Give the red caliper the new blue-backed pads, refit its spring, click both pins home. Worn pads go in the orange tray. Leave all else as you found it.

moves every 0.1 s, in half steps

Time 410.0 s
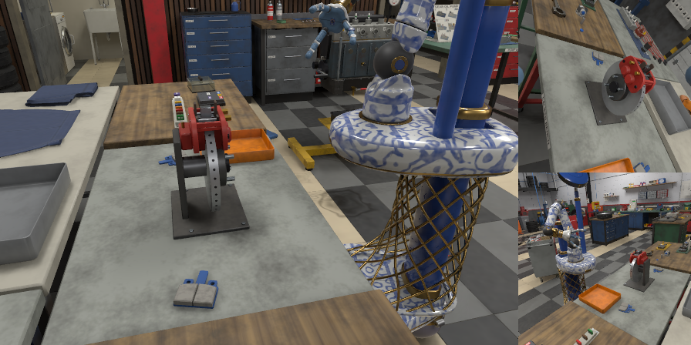C527 R548537536463536414407487534142t500418647i571541647m429541647e622473541

hold
B502496504
B508487515
B516475529
B524464541
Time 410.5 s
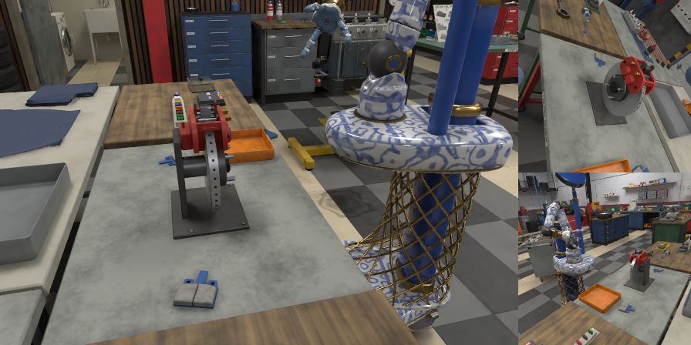C527 R543537539469536412405487529142t500418647i571541647m429541647e619473547

B529457549
B531453554
B531454554
B529457549
B524464541
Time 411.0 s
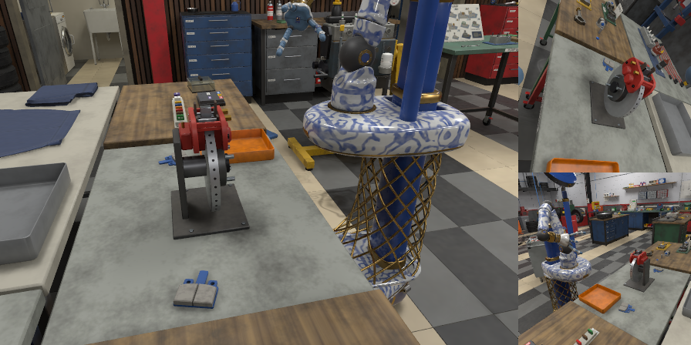C527 R526537551487536408401487509142t500418647i571541647m429541647e599473573

B517474530
B509486517
hold
hold
hold
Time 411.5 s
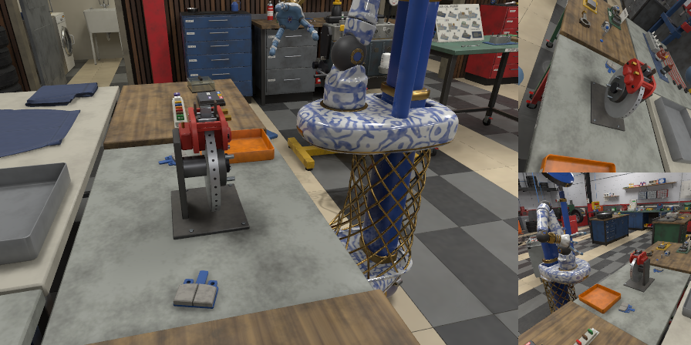C527 R523537552491536407401487505142t500418647i571541647m429541647e592473580

hold
R496502492508494506500t500503500i498499500m502499500
R494504481517486514500t500508500i493496500m507496500
R492508470527476524500t500512500i490494500m510494500
R489512460537470531500t500511500i491495500m509495500
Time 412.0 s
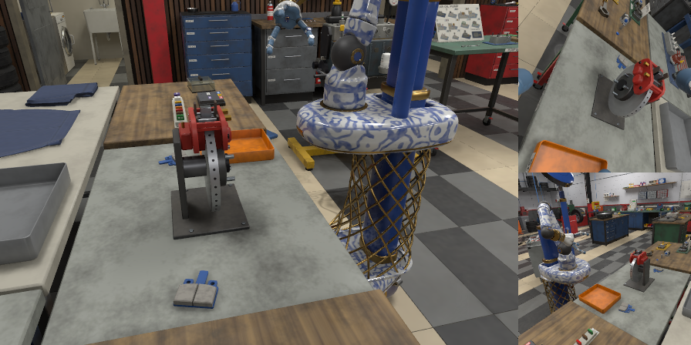C527 R522539547498550413404475488128t500428647i562536647m438536647e594474580

R488512455542468534500t500508500i491495500m509495500
R486512454542466534500t500506500i491495500m509495500
R486512454541466536500t500505500i491495500m509495500
R487514452541466536500t500505500i491495500m509495500
R490512451541466536500t500506500i491495500m509495500
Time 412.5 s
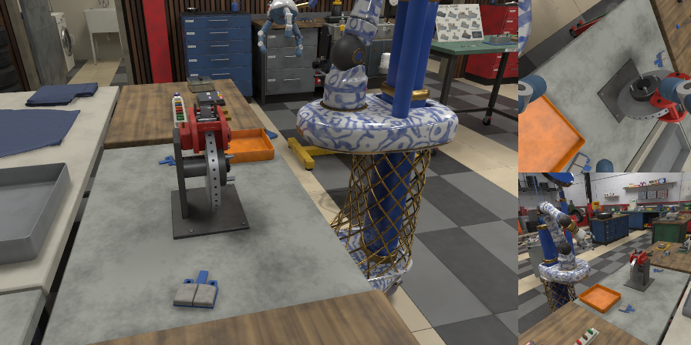C527 R519544535501580440427459444102t500438647i550529647m450529647e597475581

R490514451542466534500t500507500i491494500m509494500
R489514453542466534500t500508500i490494500m510494500
R490514451541466536500t500508500i490494500m510494500
R492514453541466536500t500508500i490494500m510494500
R492514453539466535500t500508500i489494500m511494500
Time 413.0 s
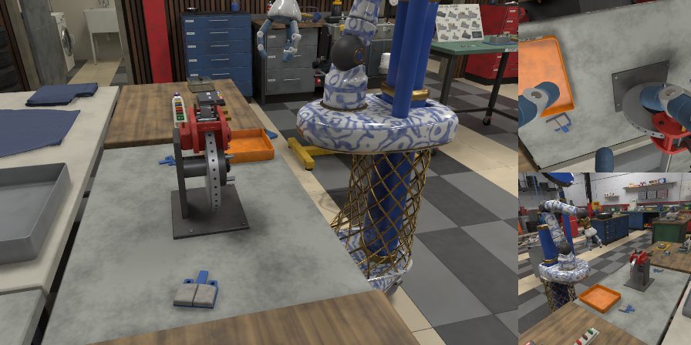C527 R515549523485596475465471411072t500450647i536520647m464520647e595473578

R490516451539466535500t500509500i489494500m511494500
R492518453541466536500t500512499i489494499m511494499
R493518454542466534500t500512499i489494499m511494499
R492518453542466534500t500512500i489494500m511494500
R492518453541466536500t500512500i496497500m504498500
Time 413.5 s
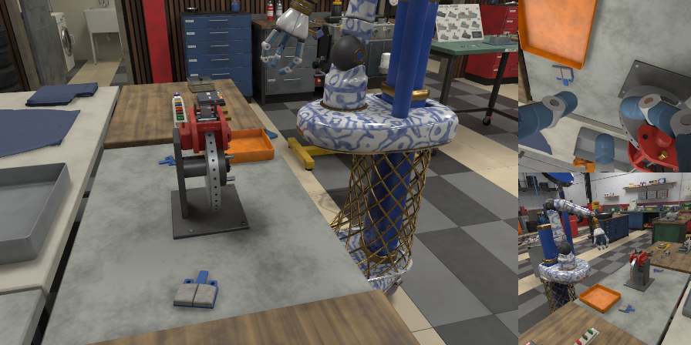C527 R512554511457590504503505400037t500467647i520512647m480512647e589471570

R493518454541466536500t500511500i496497500m504497500
R493520454541466536500t500512500i497498500m503498500
R491520454541466536500t500507497i487493494m513492494
R491518454542464534500t500501500i498499500m502499500
R491518454540464533500t500501500i499500500m501500500
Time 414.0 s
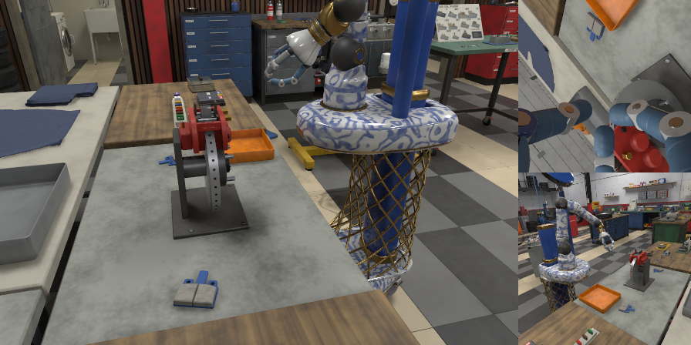C527 R509559498427567516526548417018t500478645i513507645m487507645e570470556

R491520454539466535500t500512496i489494494m511494494
R491520457540466538500t500500501i503502501m497502501e427528417
R491522457542464537500t500501500i499500500m501500500
R491522457542464537500t500496503i509505504m491505504
R488520458541466536500i505503502m495503502
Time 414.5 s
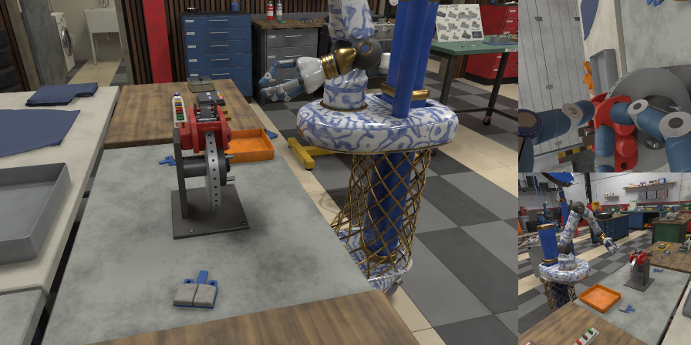C527 R506563487407536508527581449015t500482646i512507645m488507645e551478534

R490520459541466536500
R490522459541464536500
R484520460541464536500
R478516462537470531500
R473514469530474526500
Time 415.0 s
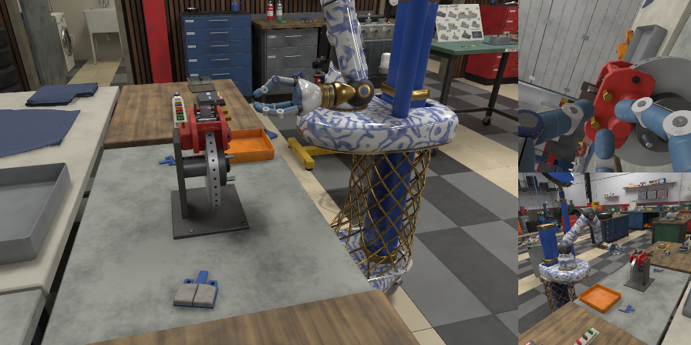C527 R501568473402504482505600494022t500481647i516510646m484510646e544491516

R469508478520484517500
R471502489507494507500
R481500496502498501500
hold
hold
hold
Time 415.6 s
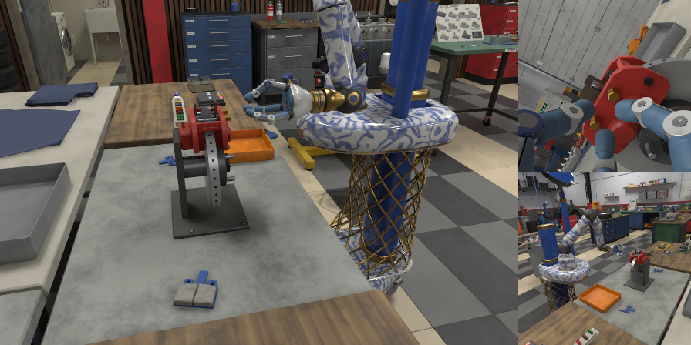C527 R496569471403500477500600500022t500481647i516510646m484510646e542493514

R486506500
R472512498
R470512498
R476508500499498502500
R487506501
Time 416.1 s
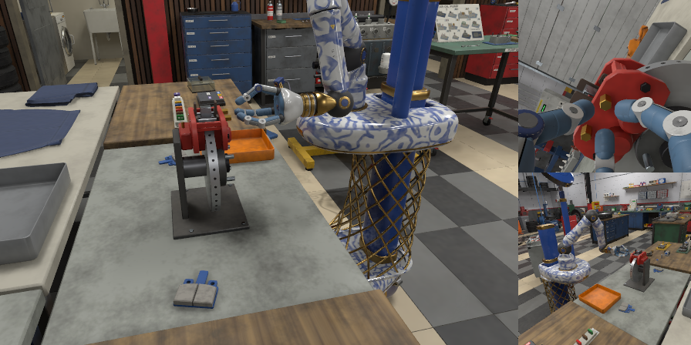C527 R491571470403500477500600500022t500481647i516510646m484510646e539495514

R496502499500500500500
hold
hold
R488500496503500500500
R477500494504500501500
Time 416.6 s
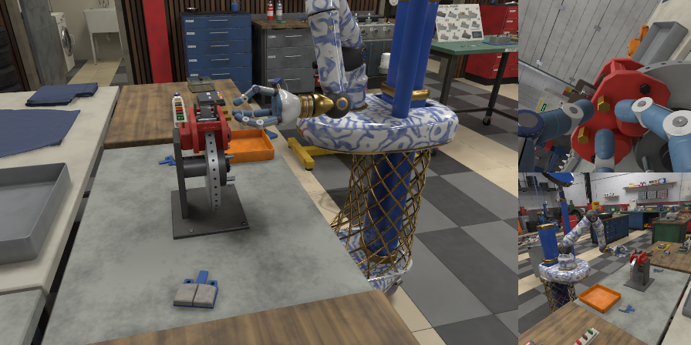C527 R489572470403500477500600501022t500481647i516510646m484510646e538496514

R473498493
R473498493503500500500
R477500494
R482500497t500503500i498499500m502499500
R491500499t500505500i496498500m504498500
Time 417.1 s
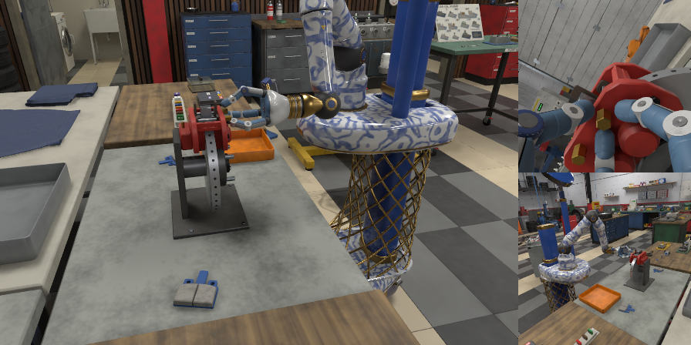C527 R483572468403500477500600503022t500481647i516510646m484510646e536496515

R497498500497500500500t500505500
Rt500505500i496498500m504498500
R497500500497500500500i496498500m504497500
Rt500500499i496498500
R496498499498500499500i501500500m502498500
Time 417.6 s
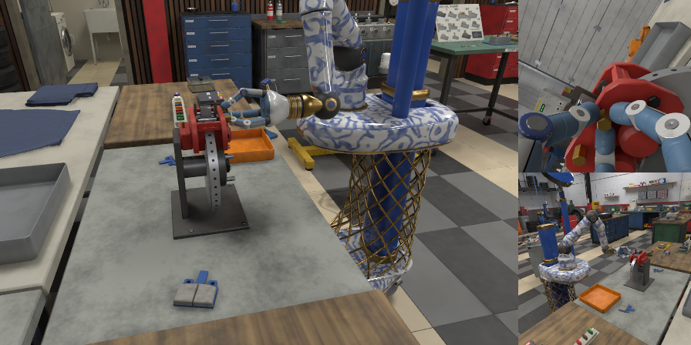C527 R483572468403500477500600501012t500486647i512507647m488508647e536496514

R496498499t500515492i485491490m515491490
Rt500528484i471483477m528483477
Rt500535476i462478463m537478463
Rt500533476m536478464
R499500502i464478464
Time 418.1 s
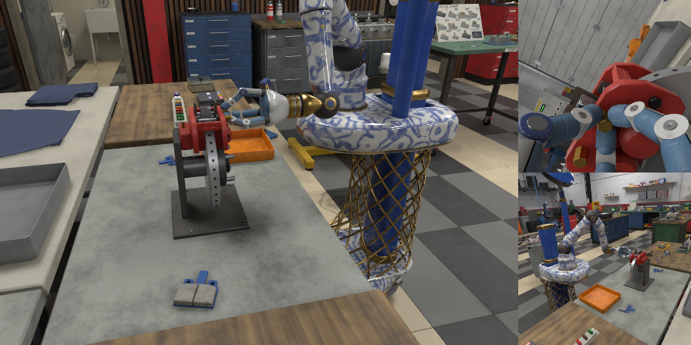C527 R482572468403500476500600500007t500489646i509507645m490507645e536496515

R503500502
R508500503500502500500t500532477
R518500505
R531500507
R545500509i468480467m530473466e507502493
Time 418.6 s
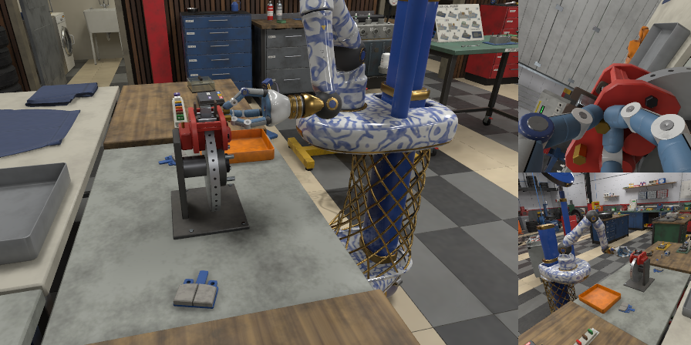C527 R484572469403500477500600500004t500490645i508503644m499511643e537496514

R551502511t500532476i466482466m523471470
R553504508i467489470m518479476
R546502508t500528478i466490471m518480477
R541500512t500500503i499509506m488497509
R525500506
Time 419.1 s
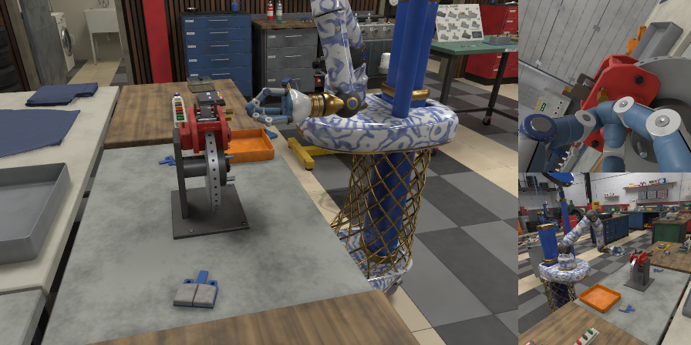C527 R497572472403500477500600500001t500493645i509496643m506506639e541495512

Rt500501502i497508504m490496507
Rt500505500i493503501
Rt500512493i485495491m511491492
R504500501t500508494i489496492m508493493
R509500501t500498497i498501496m499499497e512496496
